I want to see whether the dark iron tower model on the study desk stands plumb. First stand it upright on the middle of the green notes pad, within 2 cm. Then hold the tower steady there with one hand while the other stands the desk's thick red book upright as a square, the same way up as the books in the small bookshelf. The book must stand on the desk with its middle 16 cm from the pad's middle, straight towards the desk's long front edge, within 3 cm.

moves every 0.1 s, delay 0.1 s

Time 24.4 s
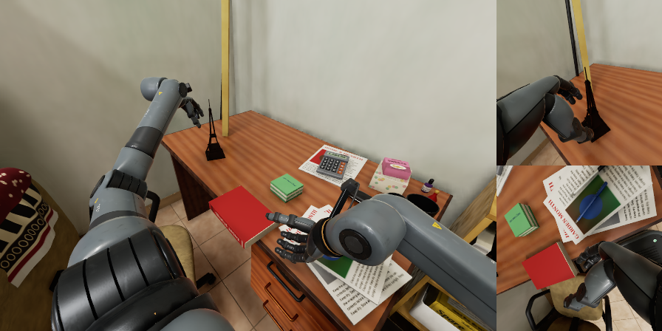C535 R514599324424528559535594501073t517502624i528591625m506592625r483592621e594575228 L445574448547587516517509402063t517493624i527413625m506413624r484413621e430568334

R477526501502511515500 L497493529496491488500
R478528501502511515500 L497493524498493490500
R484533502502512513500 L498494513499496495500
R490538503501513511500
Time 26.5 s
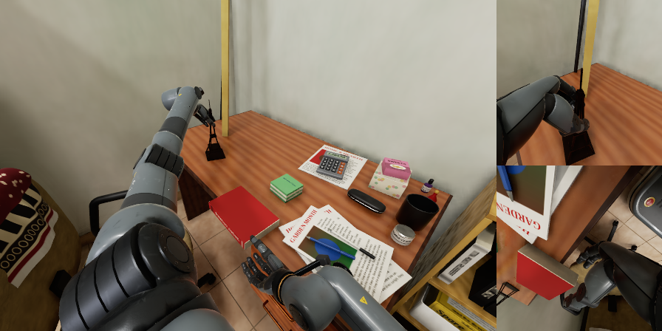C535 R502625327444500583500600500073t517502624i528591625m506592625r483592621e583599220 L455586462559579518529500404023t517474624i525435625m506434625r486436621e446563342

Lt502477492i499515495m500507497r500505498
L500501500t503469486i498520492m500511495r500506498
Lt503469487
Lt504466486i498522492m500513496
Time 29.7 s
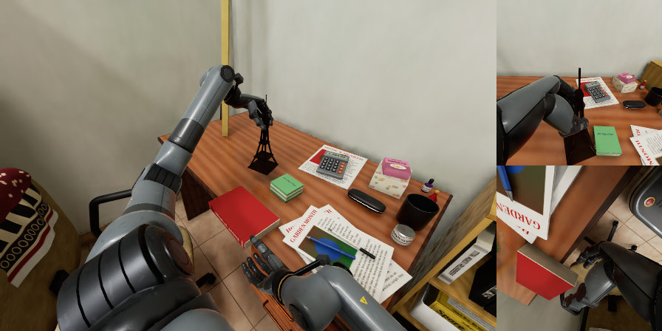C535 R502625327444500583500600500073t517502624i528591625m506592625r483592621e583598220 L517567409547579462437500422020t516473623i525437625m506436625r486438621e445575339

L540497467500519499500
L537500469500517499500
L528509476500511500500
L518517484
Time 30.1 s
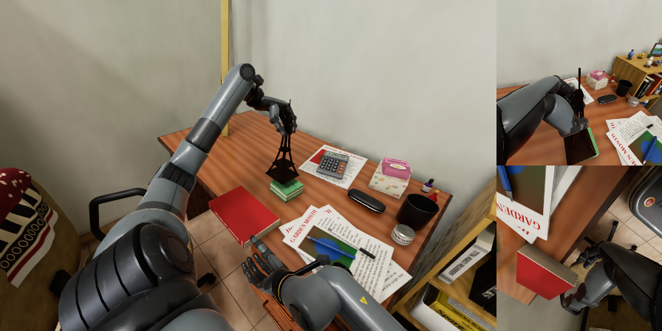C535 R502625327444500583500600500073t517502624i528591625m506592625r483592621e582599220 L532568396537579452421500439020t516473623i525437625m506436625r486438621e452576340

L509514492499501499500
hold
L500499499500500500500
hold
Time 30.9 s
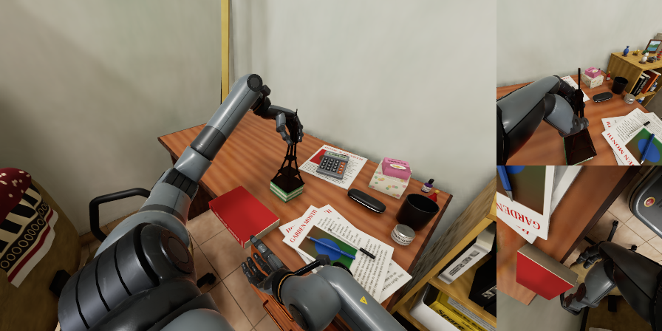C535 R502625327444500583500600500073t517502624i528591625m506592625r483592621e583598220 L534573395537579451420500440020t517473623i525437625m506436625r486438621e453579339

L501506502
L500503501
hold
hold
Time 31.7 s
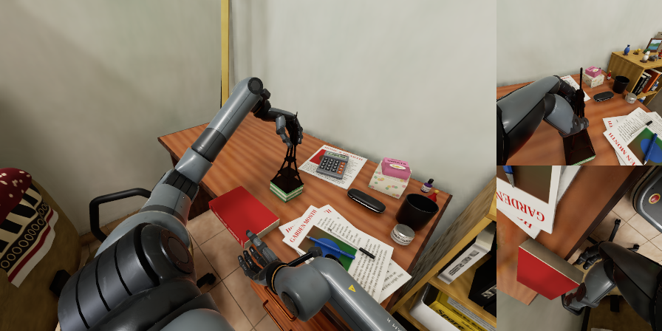C535 R498626335444500583500600500062t517507624i527586625m506586625r484586621e577598228 L534575396537579451420501440020t517473623i525437625m506436625r486438621e453580339

R488501522t499500500i500498500m500498500r500498500
R490501517t500503500i500495500m500495500r500495500
R494501510t500503500i500495500
Rt500503500m500495500
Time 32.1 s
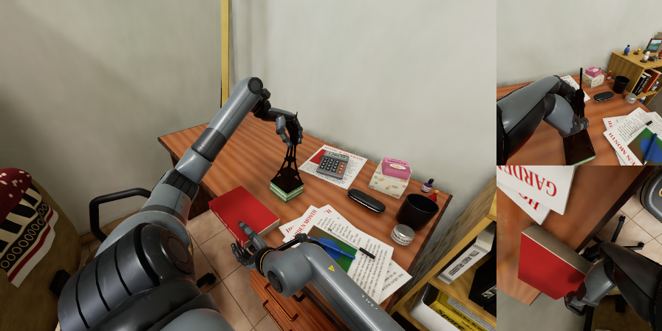C535 R494626343444500583500600500055t517511624i527583625m506583625r484581621e571597234 L534575396537579451420501440020t517473623i525437625m506436625r486438621e453580339

Rt500506500i500497500m500498500
Rt501518497i499490499m500494499
Rt500503500i500497500m500497500r500497500
Rt500504500i499493500m500492500r501491500
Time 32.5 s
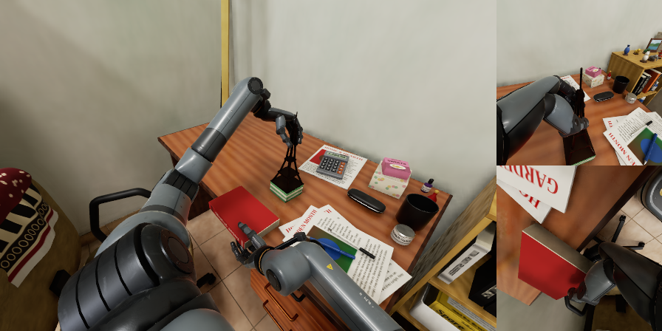C535 R494626343444500583500600500037t517523623i526575624m506577624r484580621e571597234 L534575396537579451420500440020t517473623i525437625m506436625r486438621e453580339

Rt499504501i500501500m500489500r501488500
Rt500510500m500488500r501488500
Rt500510500m500501500r501489500
Rt501502499i500496500m500498499r500499500
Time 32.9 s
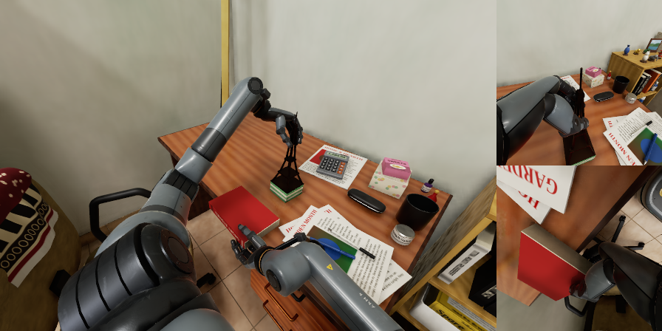C535 R494627342444501583500600500030t517527624i526576624m506573626r486566621e571597234 L534575396537579451420500440020t517473623i525437625m506436625r486438621e453580339

Rt502513495i499488498m500493497 Lm500513494
Rt503524490i498481496m500486496
Rt503528488i498480495m500486495
Rt503529488i498480494m500485495r500499500 L500502500
Ri498480495r500498500
Rt503528489
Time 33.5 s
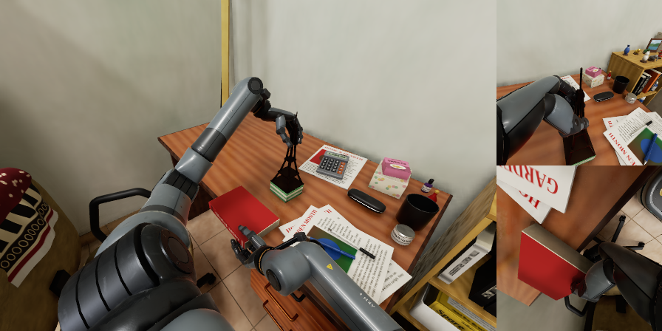C535 R494626343444501583500600499026t517530622i526572624m506573625r486566621e571597234 L534575396537579451420501440020t517473623i525437625m506436625r486438621e453580339

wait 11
R500498500
hold
R500499500
hold
R500498500
R503491502497500497500
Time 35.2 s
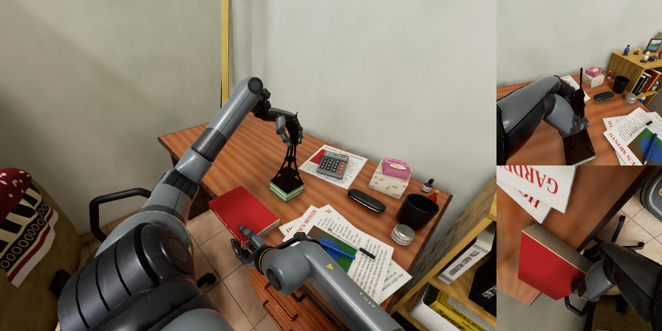C535 R494626343444501583500600499026t517530622i526572625m506573625r486566621e571597234 L534575396537579451420501440020t517473623i525437625m506436625r486438621e453580339

R507482504492500493500
R509476506489500490500
R509473507487500489500e502463526
R511471507486500488500e502450530
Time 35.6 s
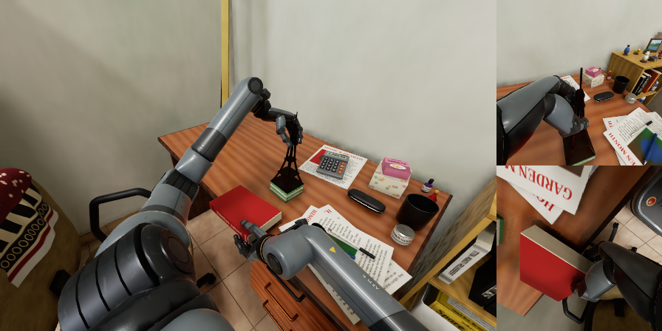C535 R497619344445517582511598486026t517530622i526572625m506573625r486566621e573586242 L534575396537579451420501440020t517473623i525437625m506436625r486438621e453580339

R511471507486500487500e499444529
R511471507486500487500e492444527
R511472506487499487500e488444523
R511474505491496486500e488452516
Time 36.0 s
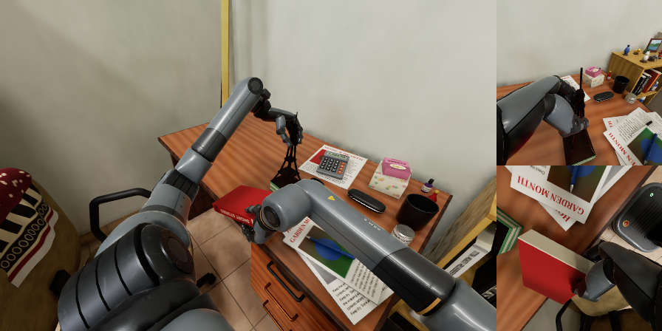C535 R502608347450544574528590466026t516530622i526572625m506573625r486566621e570562254 L535575396537579451420501440020t517473623i525437625m506436625r486438621e453580339

R510478503496493484500e490458510
R509483501499491484500e492460507
R508485500501490485500e494463503 Lt504466486i498521491r500503499
R508487500503489486500e494465502
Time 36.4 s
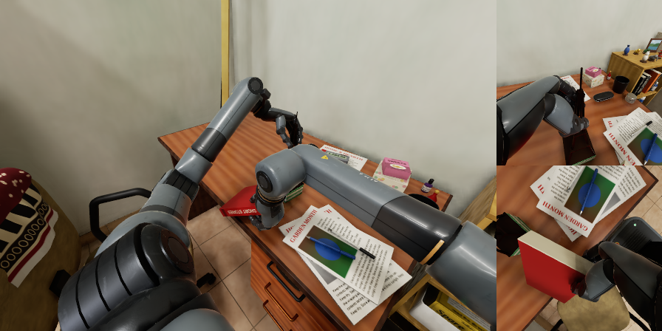C535 R506600348453560565552578465026t517530623i526572625m506572624r486566621e566545257 L535575396537579451420500440020t517473623i525437625m506436625r486438621e453579339

R507488499503489486500e494465499
R507487499503489485500e492467498
R508486499502489485500e493474498
R507486499502488485500i498479494m500487497
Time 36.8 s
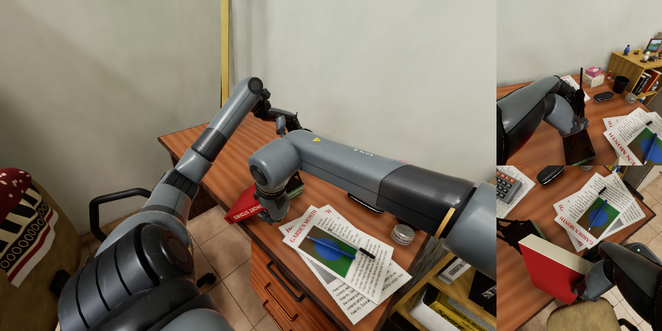C535 R509594347457568560572565478026t517530623i526572625m506572624r486566621e563531257 L534575396537579451420500440020t517473623i525437625m506436624r486438621e453580339

R507487499503488486500
R507487499503489486500e500492498
R507486499503489485500e500495499
R506486499503489486500e500494499
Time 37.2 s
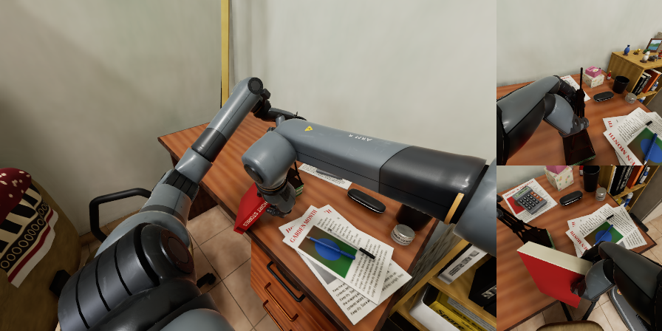C535 R512589347463576554588548493026t517529623i526571625m506572624r486566621e562527256 L534575396537579451420500440020t517473623i525437625m506436624r486438621e453580339

R506486499503489486500e500490497
R506486500503489486500e500490497
R506487499503489486500e501491497
R506486499503488486500e501488496
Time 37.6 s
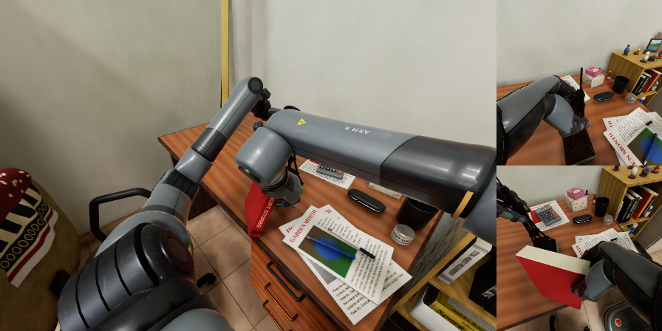C535 R515584346471582550596527510026t516529623i526571625m506572625r486566621e561524255 L534575396537579451420500440020t517473623i525437625m506436624r486438621e453580339

R506487499503488487500
R506487500503488487500 Lr500502500
R505489502503487488500
R503492507504485493500
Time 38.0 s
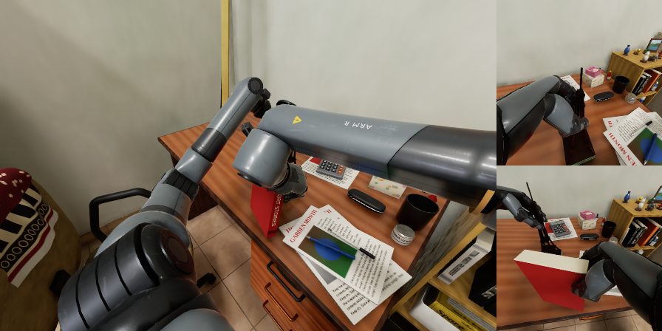C535 R517580346480586547596506529026t515529623i526570625m506572625r486567621e562518253 L534575396537579451420500440020t517473623i525437625m506436624r486438621e453580339

R501496513504484497500
R500499516504483500500
R499499518505482503500
R498500518505482504500t507530488i499482494m500486495r500498500
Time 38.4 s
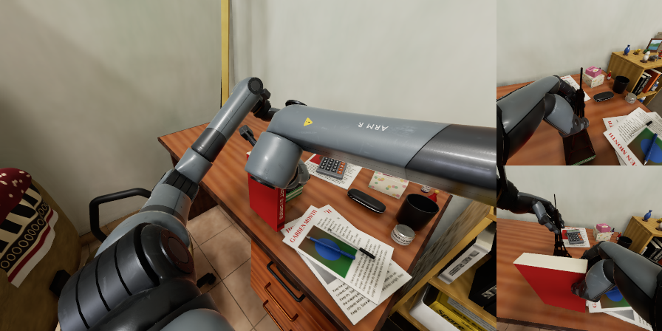C535 R517579352472585546586500552026t515529623i526570625m506572625r486567621e567521251 L534575396537579451420500440020t517473623i525437625m506436624r486438621e453580339

R498501518504484503500
R495507516503487502500
R492511513503492502500
R494508508502496502500
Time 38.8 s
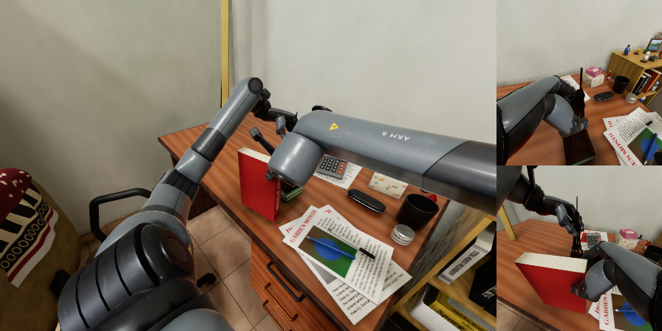C535 R515581359461582542572499569026t516529623i526570625m506572625r486566621e569527253 L534575396537579451420500440020t517473623i525437625m506436624r486438621e453580339

hold
hold
hold
R501499500501501502500
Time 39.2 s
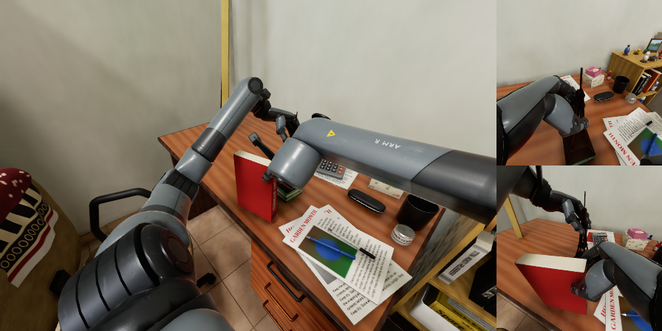C535 R514583361459581541571499571026t516529623i526570625m506572625r486566621e569528253 L534575396537579451420500440020t517473623i525437625m506436624r486438621e453580339

R502502500503500502500
R502504500504500503500
R502504500
R501503500
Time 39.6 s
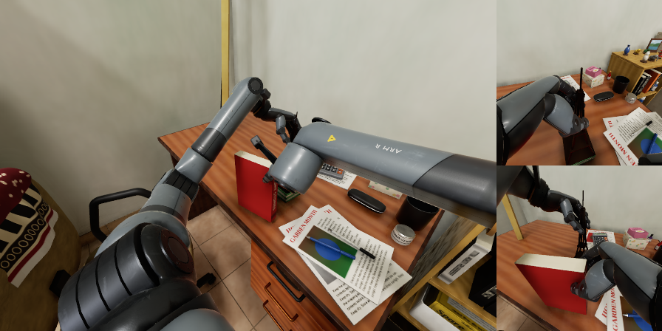C535 R515585361457579544571499571026t516529623i526570625m506572625r486566621e570529253 L534575396537579451420500440020t517473623i525437625m506436624r486438621e453580339

R500504499501500501500
R500504499
R500505499
R500505500
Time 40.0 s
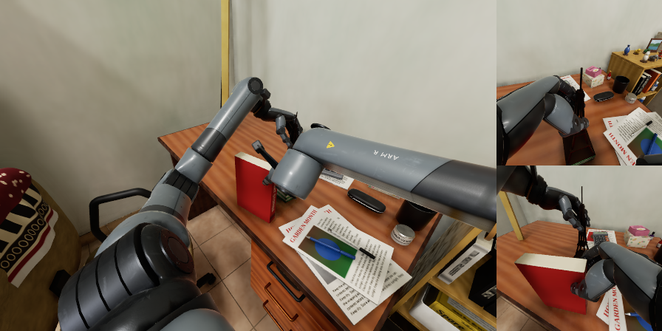C535 R515587361457579545571499571026t516529623i526570624m506572625r486566621e570530253 L534575396537579451420500440020t517473623i525437625m506436624r486438621e453580339

R500504500
R500499500 L500500500500500500500
hold
hold
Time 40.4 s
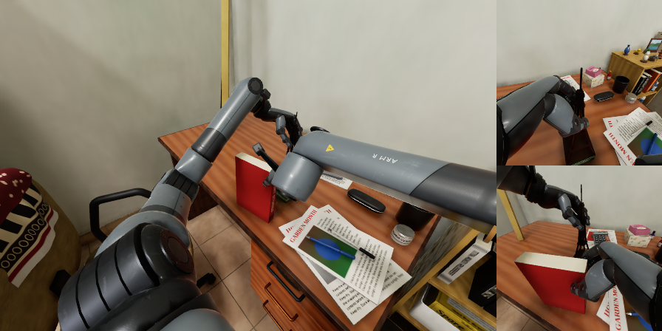C535 R515587361457578545571499571026t516529623i526570624m506572625r486566621e570530253 L534575396537579451420500440020t517473623i525437625m506436625r486438621e453580339

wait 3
R500500500t504522493i499487496m500490497
Rt501506498i500496499m500497499r500499500
Rt500499500i500501500m500501500r500501500
Rt500499500i500501500m500502500r500502500
Rt500499500i500502500m500502500r500503500
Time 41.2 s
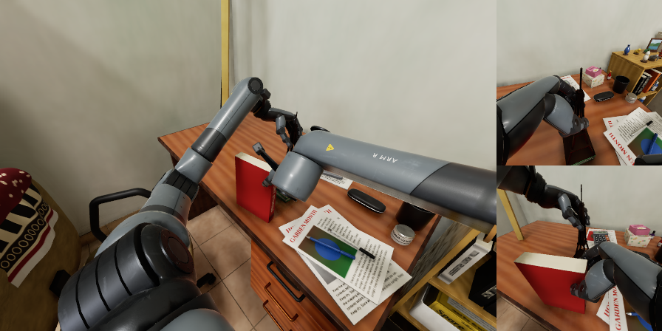C535 R515587361457578545571499571030t516526623i526572624m506573625r486566621e570530253 L534575396537579451420500440020t517473623i525437625m506436625r486438621e453580339

Rt500499500i500502500m500502500r500504500
Rt501492500i501506500m500505500r499510500
Rt501484500i501511500m500510499r499512500
Rt501480499i501512500m500510499r499513500
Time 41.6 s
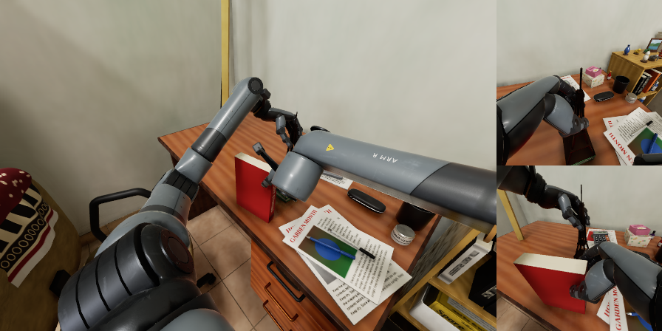C535 R515587361457578545571499571043t517519623i526578624m506579625r485576621e570530253 L534575396537579451420500440020t517473623i525437625m506436625r486438621e453580339

Rt500489500i501507500m500506499r499509500
Rt500497500i500501500
Ri500499500
hold
Rt500501500
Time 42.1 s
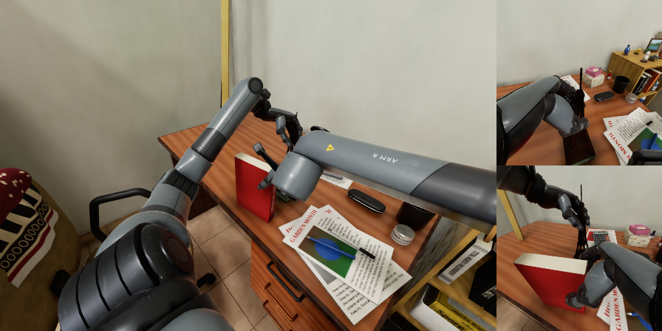C535 R515587361457578545571499571059t517509623i527584624m506585624r484584621e570530253 L534575396537579451420500440020t517473623i525437625m506436625r486438621e453580339

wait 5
Lt503466486r500503499
R502500498
R511498491502501502500
R522496484505502505500 L500500500
R531493481507502507500
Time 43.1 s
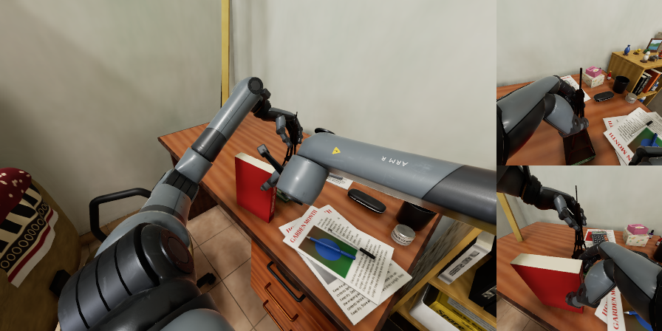C535 R520586357455575548572499569059t517509623i527584624m506585624r484584621e576529249 L534575396537579451420500440020t516473623i525437625m506436625r486438621e453580339

R534490485508503508500
R533485501509503509500
R530481518510503509500
R529479528510504509500
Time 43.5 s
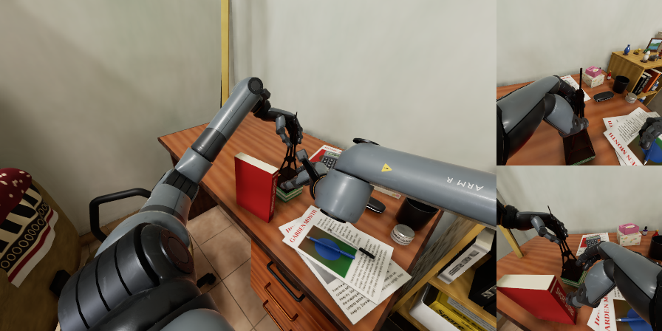C535 R534580358449561560575498566059t517509623i527584624m506585624r484584621e587530241 L534575396537579451420500440020t516473623i525437625m506436625r486438621e453580339

R527479529510504509500
R526479527510504509500
R524481525509504509500
R521483523508503508500
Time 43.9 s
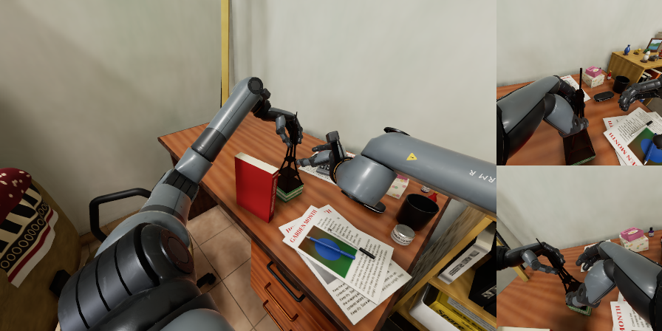C535 R545570370445545571579500561059t517509623i527584624m506585624r484584621e588535242 L534575396537579451420500440020t516473623i525437625m506436625r486438621e453580339

R516486518507502506500
R509493510
R503498503
hold
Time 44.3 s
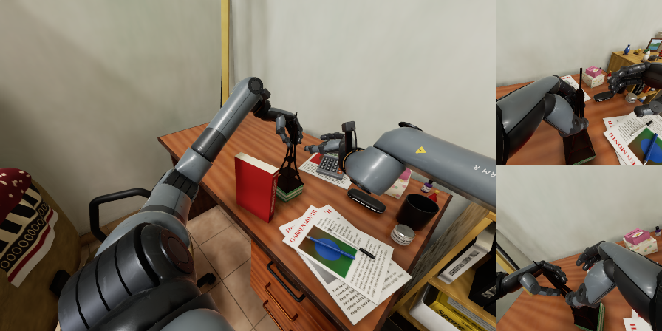C535 R550567374444538574580500560059t517509623i527584624m506585624r484584621e587537243 L534575396537579451420500440020t516473623i525437625m506436625r486438621e453580339

hold
Lt503476492i499515495m500509496r500502500
Lt501493499i500504499m500503499r500501500
Lt500501500i500499500m500499500r500499500
Lt500501500i500499500m500499500r500498500
Lt500501500i500498500m500498500r500497500
Lt500502500i500498500m500498500r500496500
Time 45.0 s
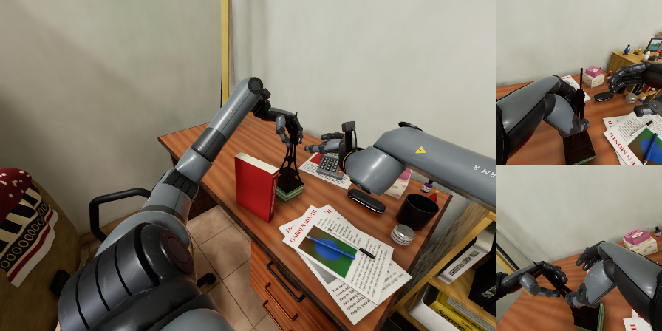C535 R550566374444538574580500560059t517509623i527584624m506585624r484584621e587537243 L534575396537579451420500440024t517476624i525435625m506434625r486437621e453580339

Lt500505500i501493500m500494500r499492500
Lt500510500i501488500m500489500r499487500
Lt500513500i501485500m500485500r499486500
Lt500513500i501485500m500486500r499485500
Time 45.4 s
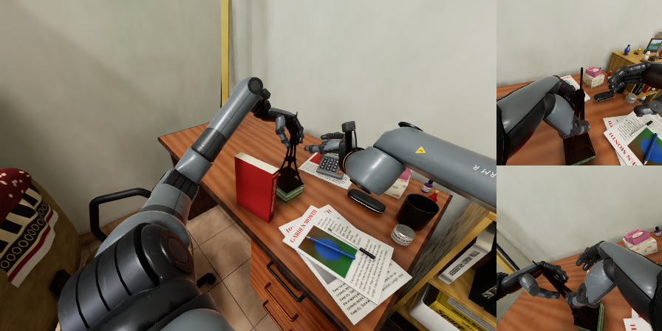C535 R550567374444538574580500560059t517509623i527584624m506585624r484584621e587537243 L534575396537579451420500440040t517482624i526426625m506426625r485426621e453580339

Lt500508500
hold
hold
hold
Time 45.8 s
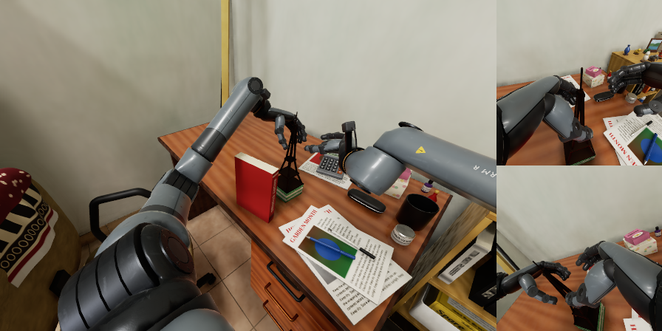C535 R550567374444538574580500560059t517509623i527584624m506585624r484584621e587537243 L534575396537579451420500440062t516493624i527414625m506414625r484414621e453580339

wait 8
L499497501
L494487508
L488477514
L481473513502498502500
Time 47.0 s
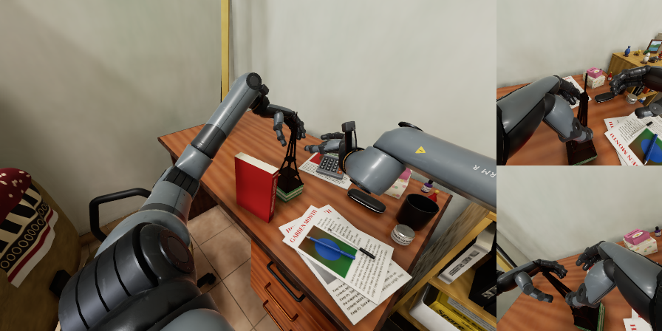C535 R550567374444538574580500560059t517509623i527584624m506585624r484584621e587537243 L532570399537579451420500440062t516493624i527414625m506414625r484414621e454576341

R498501502 L474477506503495503500
R490505512 L468490488505492505500
R482511522500501500500 L464504472506490506500
R476515530 L463507464505491505500
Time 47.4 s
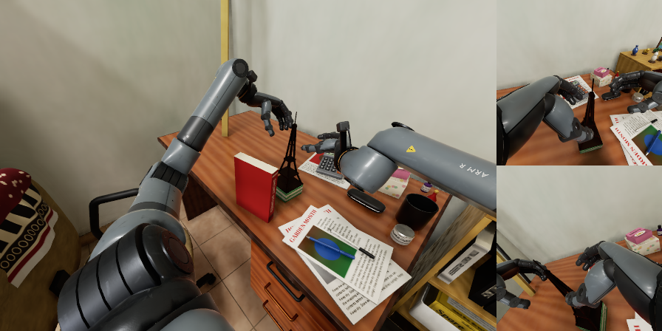C535 R546569380445538574580500560059t517509623i527584624m506585624r484584621e582539248 L519565395536585461427500431062t516493624i527414625m506414625r484414621e442577337

R474516533 L464506463504493504500
R477515530 L466504463503494504500
R482512523501501500500 L468504464502495504500
R490506513 L471503469502496503500
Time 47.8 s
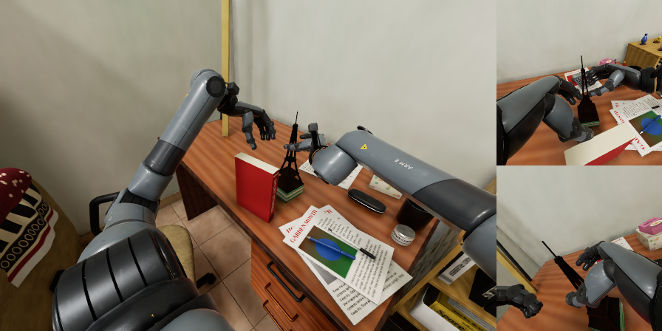C535 R537575392445538575580500559059t517509623i527584624m506585624r484584621e565545257 L504567380535589470435501424062t516493624i527414625m506414625r484414621e428586324

L477502476502497503500
L488501486
hold
hold
